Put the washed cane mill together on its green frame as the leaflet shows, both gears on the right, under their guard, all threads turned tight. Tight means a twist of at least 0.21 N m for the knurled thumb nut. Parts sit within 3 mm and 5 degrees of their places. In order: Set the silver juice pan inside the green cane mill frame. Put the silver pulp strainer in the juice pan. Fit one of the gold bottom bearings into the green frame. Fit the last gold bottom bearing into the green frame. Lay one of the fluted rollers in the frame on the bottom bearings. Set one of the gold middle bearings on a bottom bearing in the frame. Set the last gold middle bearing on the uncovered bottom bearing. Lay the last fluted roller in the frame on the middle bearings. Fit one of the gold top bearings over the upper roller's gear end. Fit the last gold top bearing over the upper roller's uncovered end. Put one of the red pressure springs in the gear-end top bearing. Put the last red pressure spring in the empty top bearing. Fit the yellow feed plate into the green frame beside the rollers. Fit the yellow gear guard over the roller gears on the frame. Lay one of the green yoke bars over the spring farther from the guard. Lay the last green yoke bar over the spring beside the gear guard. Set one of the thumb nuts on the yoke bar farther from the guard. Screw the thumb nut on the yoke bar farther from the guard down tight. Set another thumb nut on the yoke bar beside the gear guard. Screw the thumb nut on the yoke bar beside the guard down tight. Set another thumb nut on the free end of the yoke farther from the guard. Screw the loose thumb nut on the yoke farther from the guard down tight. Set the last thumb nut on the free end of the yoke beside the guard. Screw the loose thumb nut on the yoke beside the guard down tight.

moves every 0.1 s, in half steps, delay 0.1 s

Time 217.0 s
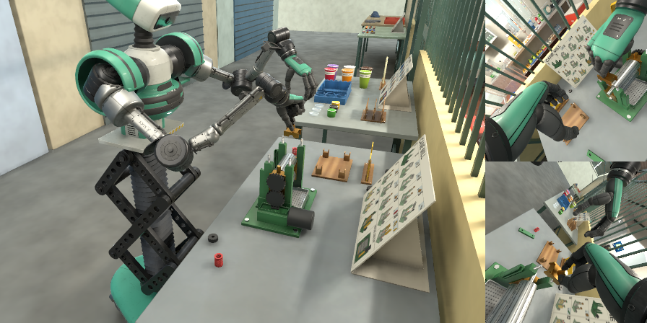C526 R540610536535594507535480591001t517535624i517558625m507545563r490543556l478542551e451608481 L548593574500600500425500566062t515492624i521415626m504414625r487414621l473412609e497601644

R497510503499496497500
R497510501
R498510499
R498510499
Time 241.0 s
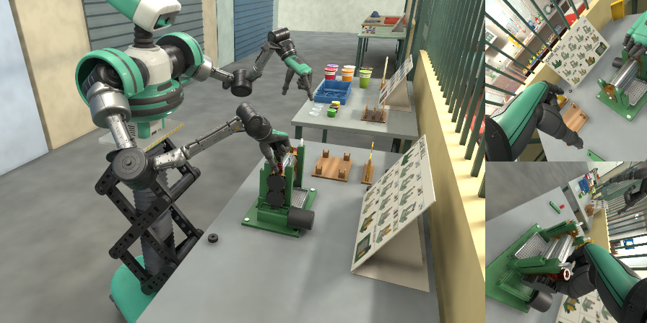C526 R526629502535593488535499594021t515522625i515571625m507544574r490540566l479539560e428610461 L548593574500600500425500566072t515512623i515395624m506456575r490460568l479461561e497601644

R496482501 L502516513503508499500t500492501i500507501
R495464503 L503534528504518495500t500488501i500512501
R492446504 L506558546507532492500t500487501i500511500
R487434500499502502500 L509576562508540490500
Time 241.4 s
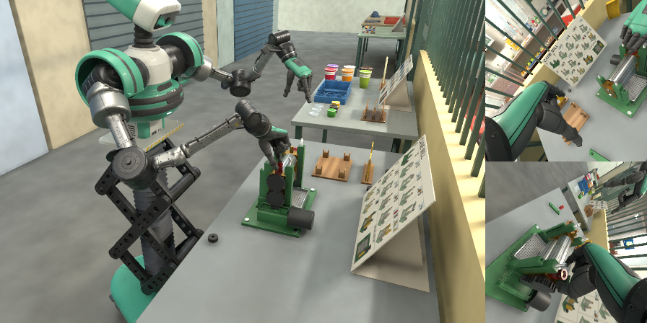C526 R525624502535593488535499594021t515522625i515571625m507544574r490540566l479539560e430608460 L549598578503600502432501573058t515504624i515406627m506456575r490460567l479461560e493603650

R482426484502508507500 L511586569508546488500i500508499
R480420466504514512500 L510588571506548487500t500497498i500511500
R476416452507516517500 L509590573506548487500t500492499i500512500
R475418443508518520500 L508590572505548485500t500490500i500505500e446514537
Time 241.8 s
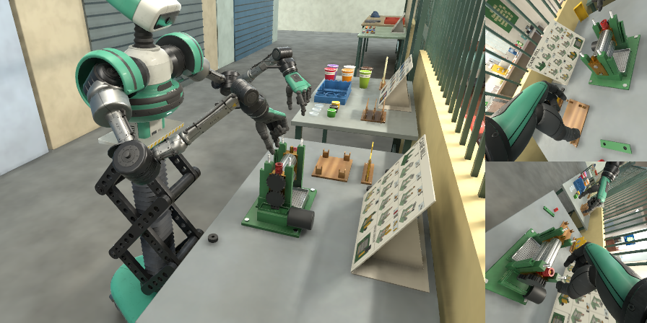C526 R522610499531594487540499591021t515522625i515571625m507544574r490540566l479539560e431604458 L551614590511599505456500590045t515496625i515416625m506456575r490460567l479461560e483605660

R474418439510518520500 L508590572505548485500t500489500i500505500e451516526
R475420437511518518500 L509592575503550484500t500499500
R473422436511518518500 L511592575503550484500t501491499i501514498m500500497r500499498l500499498
R475424437511518518500 L509590573501548484500t500499500i500502500m500500499r500500499l501500500
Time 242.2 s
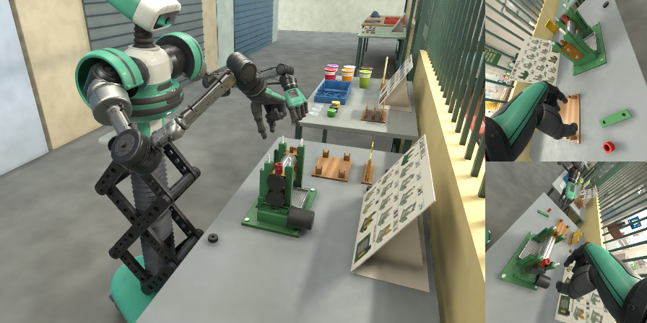C526 R515591484514599492553499585021t515522625i515571625m507544574r490540566l479539560e434592453 L554635608525597500496501600031t515486625i515424625m506456575r490460567l479461560e471609667

R477426437509518516500e504444482 L508586570501548485500t500496500
R479432444508516515500e494438479 L508580564498544487500m500500502l500500501
R482448458507512511500e493450483 L507562549499534489500m500500501
R487464475506508506500e493464489 L504540533501524492500
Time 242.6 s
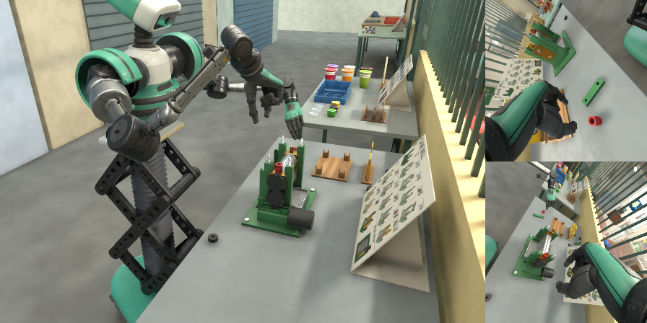C526 R510578473503600497563500578021t515522625i515571625m507544574r490540566l479539560e434583450 L556651620533594491526501597026t515482624i515426625m506456574r490460566l479461559e469611667

R494482487e492476491 L501522517501512496500
R497492495e494484494 L500508506
R499500497499500502500e497494497 L499502502500502500500
hold
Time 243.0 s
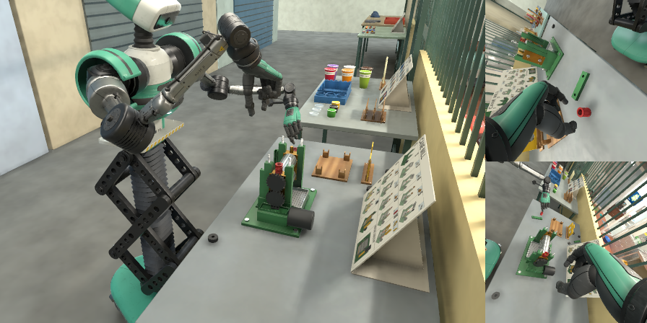C526 R508573470500600500565500576021t515522625i515571625m507544574r490540566l479539560e432577448 L556657625535593487536500593025t515481624i515426625m506456574r490460566l479461560e470611666

hold
L500500500
L500500500
hold
L500502500
L500516500
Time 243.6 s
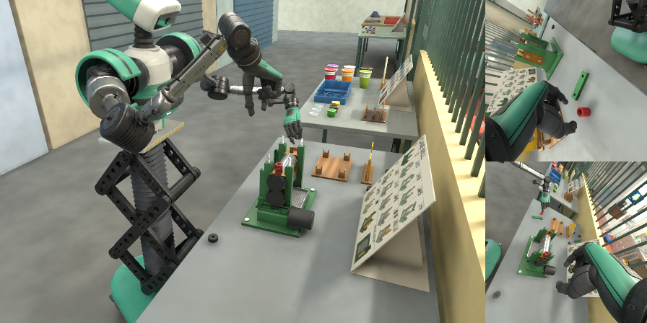C526 R508572470499600500565501576021t515522625i515571625m507544574r490540566l479539560e432577448 L557657625535593486537500593025t515481624i515426625m506456574r490460566l479461560e471611665

R500498500 L501532498501502498500
L499540497
L498540499
L500536500
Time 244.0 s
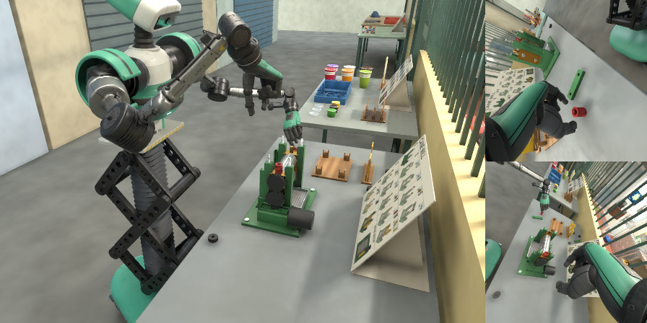C526 R508572470499600500565501576021t515522625i515571625m507544574r490540566l479539560e432577448 L557664625535592486538499593025t515481624i515426625m506456574r490460566l479461560e470614663

L500530500
L500518500
hold
hold
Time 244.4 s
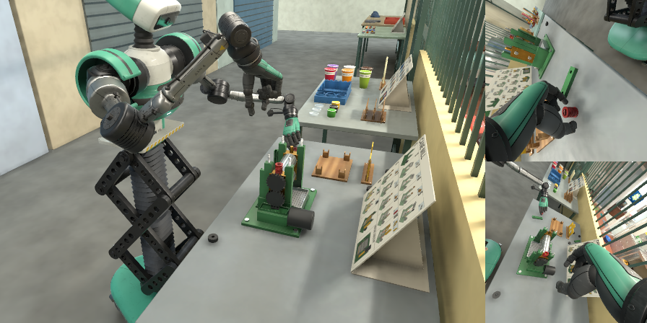C526 R508572470499600500565501576021t515522625i515571625m507544574r490540566l479539560e432577448 L557669625536592486537499593025t515481624i515426625m506456574r490460566l479461560e471615662

Lt500497500i500502500
Lt500495500i500505500
Lt500495500
Lt500495500i500505500
Lt500496500i500505500
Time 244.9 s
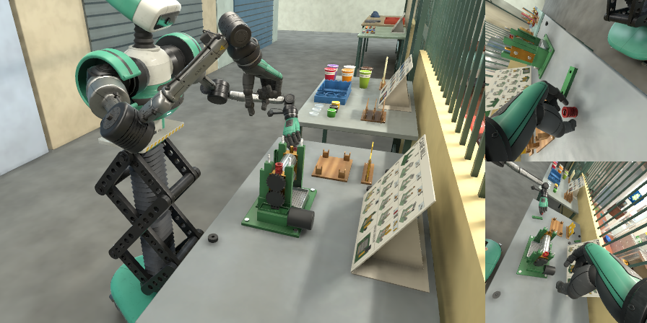C526 R508572470499600500565501576021t515522625i515571625m507544574r490540566l479539560e432577448 L557669625536592486537499593019t515477624i516430625m506456574r490460566l479461560e471615662

Lt500496500i500505500
Lt500496500i500505500
Lt500496500i500505500
Lt500495500i500505500
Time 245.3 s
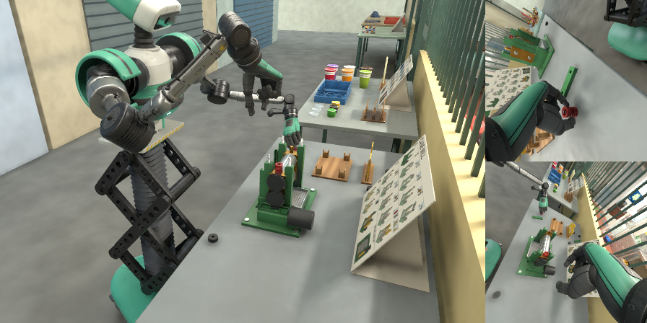C526 R508572470499600500565501576021t515522625i515571625m507544574r490540566l479539560e432577448 L557669625536592486537499593011t516472625i516435626m506456574r490460566l479461560e471615662

Lt499500500i500501500
Lt500496498i500505498m500500499
Lt500491497i501509497m500500497r500500497l500500497
Lt501489497i501510497l501500497
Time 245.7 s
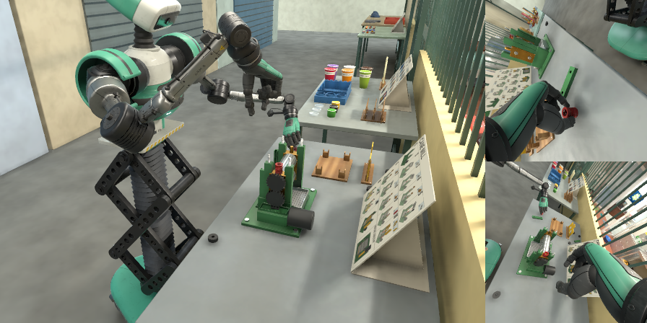C526 R508572470499600500565501576021t515522625i515571625m507544574r490540566l479539560e432577448 L557669625536592486537499593010t515471624i515437625m506456574r490460566l479461559e471615662

Lm500500497r500500497
Lm500500497r500500497l501499498
Lm500500497r500500497l501500498
Lm500500497r500500497l500500498
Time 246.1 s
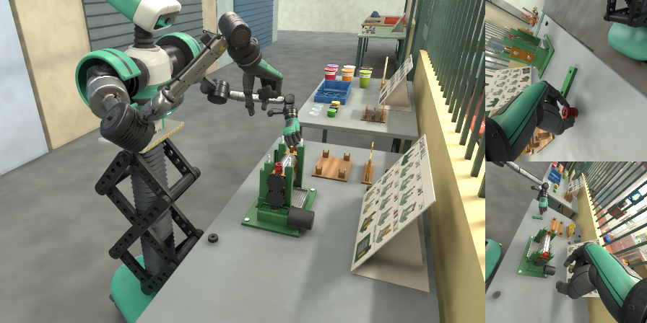C526 R508572470499600500565501576021t515522625i515571625m507544574r490540566l479539560e432577448 L557669625536592486537499593009t515470624i515438625m506456570r491460562l479460556e471615662

L498496499m500500497r500500497l500500498
L499482497
L500466494m500500497r500499498l500499498
L498454474
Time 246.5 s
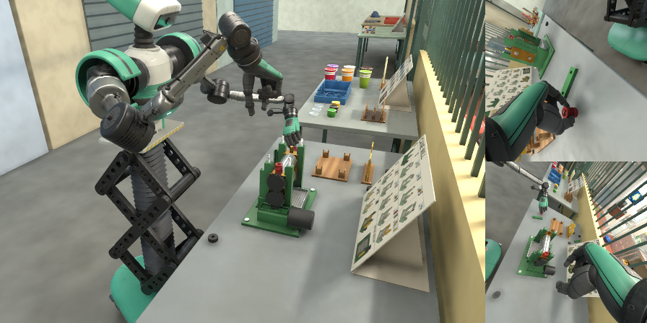C526 R508572470499600500565501576021t515522625i515571625m507544574r490540566l479539560e432577448 L557667624536592486537499593009t515470624i515438625m506456567r491460559l479460553e470614663

L497446451m500500497l500499498
L496440431m500499498r499499499
L493438420
L491436415
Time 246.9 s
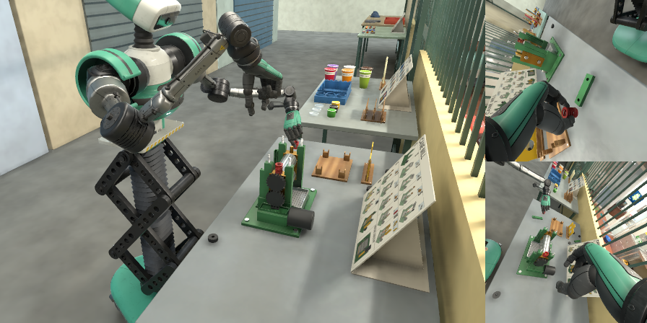C526 R508572470499600500565501576021t515522625i515571625m507544574r490540566l479539560e432577448 L556657615536592487537499593009t515470624i515438625m506456564r491459557l479459552e471613663

L491434415m500500499r500499499l500499499
L488434416
L488434416
L486434415r500498499
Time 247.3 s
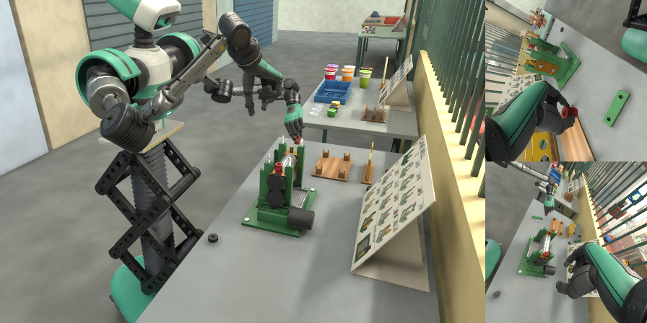C526 R508572470499600500565501576021t515522625i515571625m507544574r490540566l479539560e432577448 L553642595536593487537498593009t515470624i515438625m506455562r490458556l478458551e478613658

L486434415
L484434417
L482436416
L482438414
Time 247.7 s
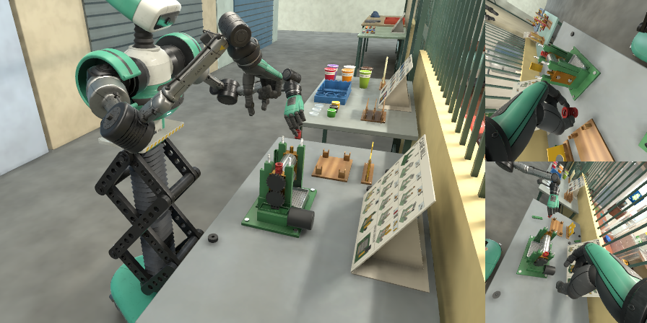C526 R508572470499600500565501576021t515522625i515571625m507544574r490540566l479539560e432577448 L550628577535593487537498593009t515470624i515438625m506455562r490457555l478458550e486612650

L480440413
L477442412
L475446411
L473454409
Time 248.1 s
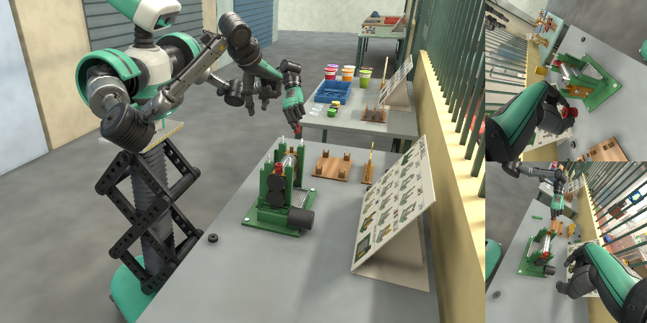C526 R508572470499600500565501576021t515522625i515571625m507544574r490540566l479539560e432577448 L546616558535593487537498593009t515470624i515438625m506455562r490457555l478458550e494610638

L473466409
L478492427
L482518452498502499500
L491532478
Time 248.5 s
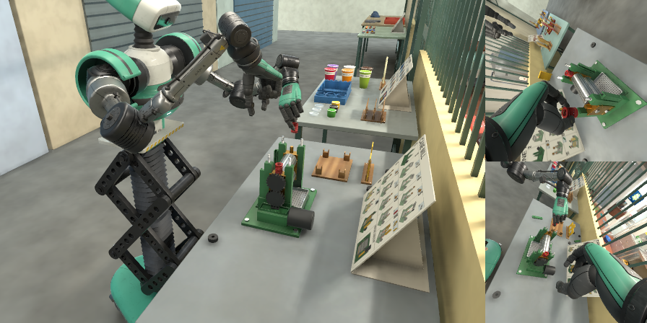C526 R508572469499600500565501576021t515522625i515571625m507544574r490540566l479539560e432577448 L542611542535593488537498593009t515470624i515438625m506455562r490457555l478458550e498609628

L496532492
L500520500
L499510502
hold
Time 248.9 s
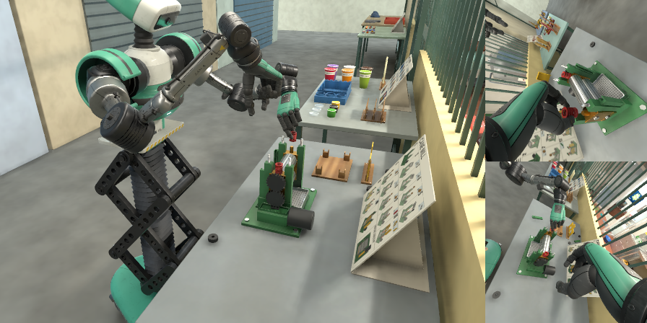C526 R508572470499600500565501576021t515522625i515571625m507544574r490540566l479539560e432577448 L541617539535593487538499593009t515470624i515438625m506455562r490457555l478458550e496612627

L500500500
hold
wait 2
L499502502
L497506501
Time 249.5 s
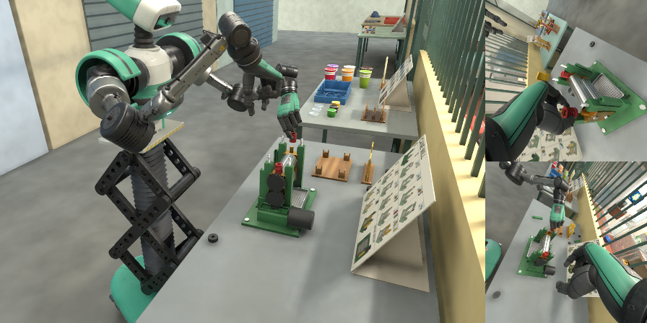C526 R508572470499600500565501576021t515522625i515571625m507544574r490540566l479539560e432577448 L541618539535593486538499593009t515470624i515438625m506455562r490457555l478458550e496612628

L497510501498500499500
L499510502
L499510504498500499500
L497512503498500499500
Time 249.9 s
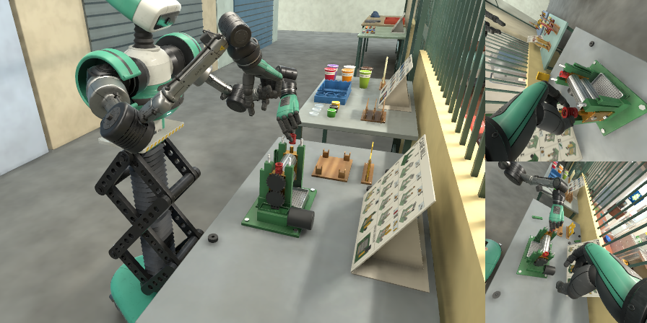C526 R508572470499600500565501576021t515522625i515571625m507544574r490540566l479539560e432577448 L540619539536592486538500593009t515470624i515438625m506455562r490457555l478458550e495613628

L497512503
L499510502
L500510500
L500512500
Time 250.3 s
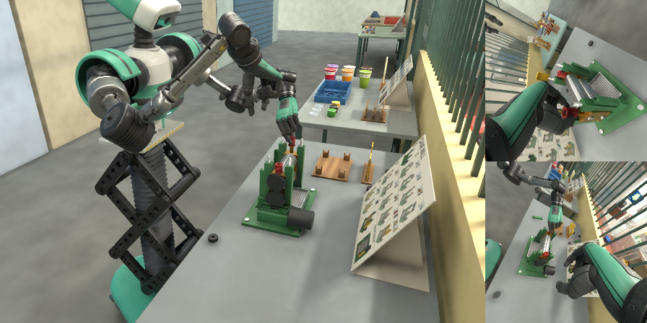C526 R508572470499600500565501576021t515522625i515571625m507544574r490540566l479539560e432577448 L540622540536592485538501593009t515470624i515438625m506455562r490457555l478458550e493614630

L500512500
L500510500
L500510500
L499510502
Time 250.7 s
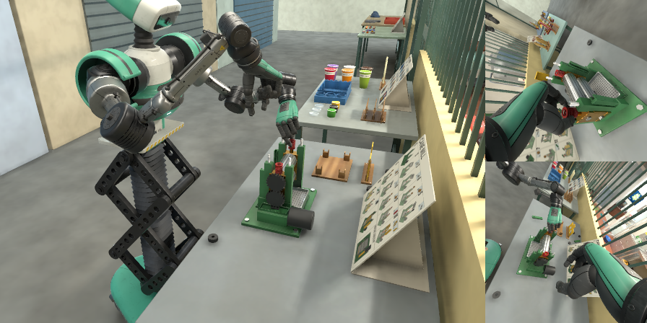C526 R508572470499600500565501576021t515522625i515571625m507544574r490540566l479539560e432577448 L540625540536592485538501593009t515470624i515438625m506455562r490457555l478458550e493615630

L499512502
L500512500
L500510500
L498508499
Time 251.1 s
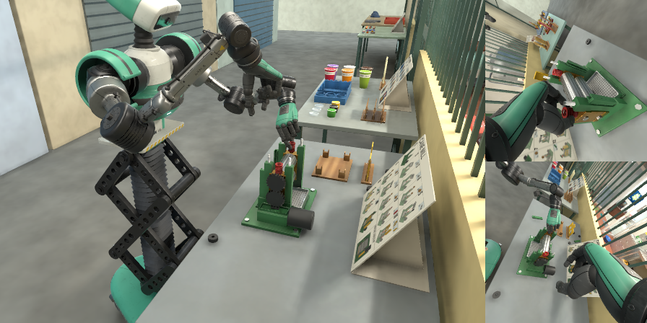C526 R508572470499600500565501576021t515522625i515571625m507544574r490540566l479539560e432577448 L540627540536592485538501593009t515470624i515438625m506455562r490457555l478458550e492616631

L498506499
hold
L500500500
hold
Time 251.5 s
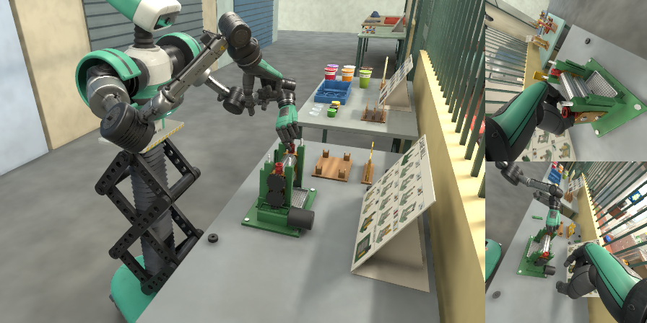C526 R508572470499600500565501576021t515522625i515571625m507544574r490540566l479539560e432577448 L540628540536592485538500593009t515470624i515438625m506455562r490457555l478458550e492616631

hold
Lt500494498i501507498
L500500500498500499500t500498500i500502500
L500498500t500501500i500499500
Lt500501500i500499500
Lt500502500i500498500
Lt500502500i500498500
Lt500506500i500493500m500500502r500501502l500501501
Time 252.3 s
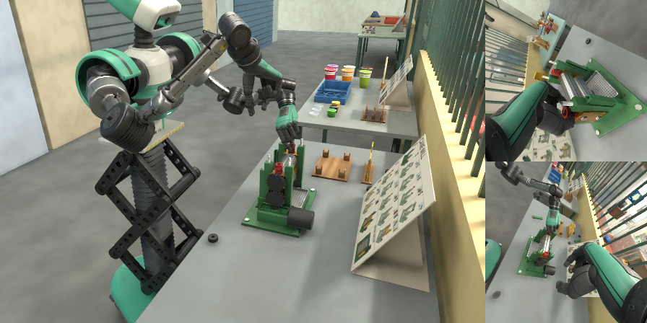C526 R508572470499600500565501576021t515522625i515571625m507544574r490540566l479539560e432577448 L540628540536592484538501593012t515473624i515435626m506455562r490457555l478458550e491616631

Lt500505500m500501505r500502504l500501503
Lm500501506r500504505l501502506
Lm500500506r500502506l500501504
Lm500500506r500501504
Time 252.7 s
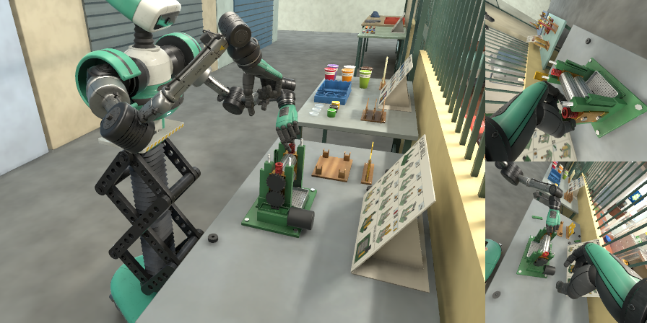C526 R508572470499600500565501576021t515522625i515571625m507544574r490540566l479539560e432577448 L540628540536592484538501593020t515478624i515429626m506456568r490460561l478460555e491616631

Lm500500505l500500502
Lm500501503r500500502
Lm500500502r500500502
Lr500500502l500500502
Lr500500502
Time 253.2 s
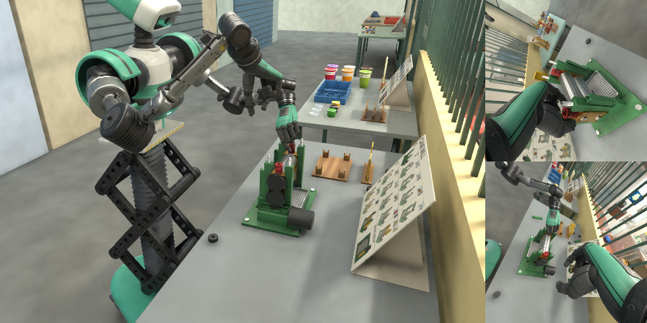C526 R508572470499600500565501576021t515522625i515571625m507544574r490540566l479539560e432577448 L540628540536592484538501593020t515478624i515428626m506456574r490460565l478460558e491616631

L499496502
L497484501l501501501
L495466503
L492450504
L496442507502496501500
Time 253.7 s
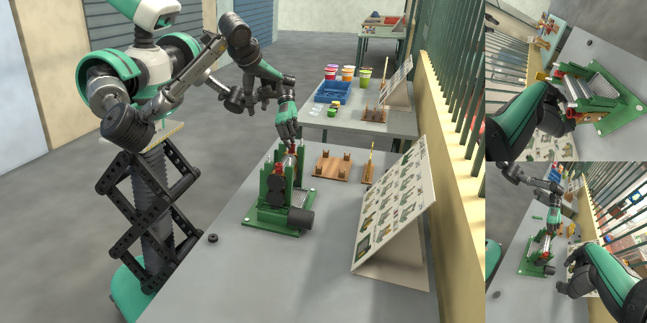C526 R508572470499600500565501576021t515522625i515571625m507544574r490540566l479539560e432577448 L539622540536592484538501593021t515478624i515428626m506456574r490460566l479461559e493614631

L509448518504484508500
L528460530503470516500
L553480543502460520500
L571498551502456520500
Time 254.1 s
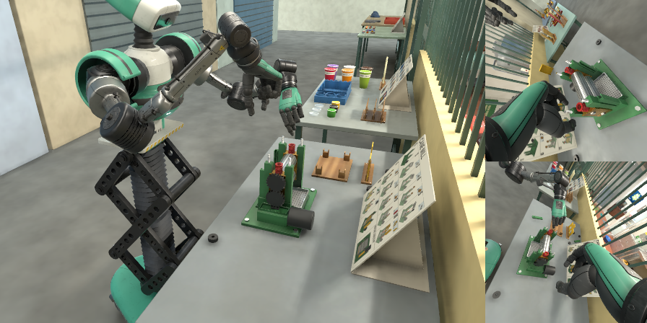C526 R508572469499600500565500576021t515522625i515571625m507544574r490540566l479539560e432577448 L543614545531595491523502597021t515478624i515428626m506456574r490460566l479461559e496611630

L573508552500456519500
L567510546498460518500
L550508534497470514500
L534504520499480508500
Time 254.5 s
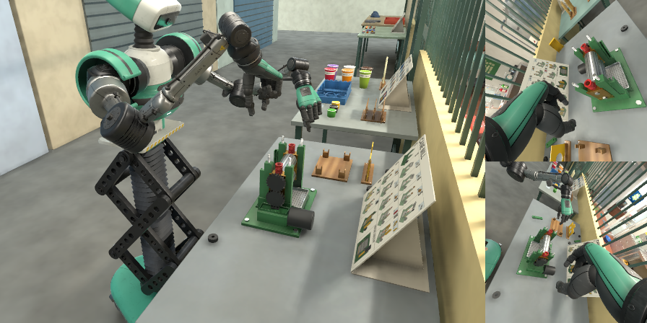C526 R508572470499600500565501576021t515522625i515571625m507544574r490540566l479539560e432577448 L557615556519598498492504600021t515478624i515428626m506456574r490460566l479461559e497609632

L516502509
L505500504500496500500
hold
hold
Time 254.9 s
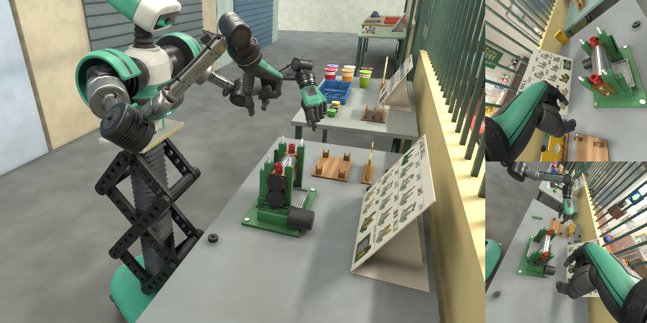C526 R508572470499600500565501576021t515522625i515571625m507544574r490540566l479539560e432577448 L560616558516599499485504599021t515478624i515428626m506456574r490460566l479461559e498608632

hold
B502500500
B508500500
B515501499
B523502499
